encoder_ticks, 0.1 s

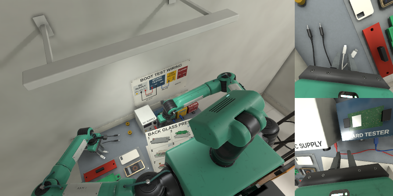R joints 75 29 -99 113 -112 69 86, 477 -20 87, 7 19 -98, 4 -98 -18, 22. L joints 70 65 -95 94 -88 69 -99, 528 410 39, -12 -17 -98, -81 58 0, 23. Torso joints 693. Base. Camera -43 288 1108, 59 -24 -77, -43 -90 -5
2907,2373,920,3331,771,2837,3028,22,2845,2785,970,3113,1047,2834,923,23,693,0,0,2048

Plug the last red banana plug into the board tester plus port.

2911,2470,928,3398,781,2838,3061,22,2845,2785,970,3112,1047,2834,922,23,694,0,0,2048
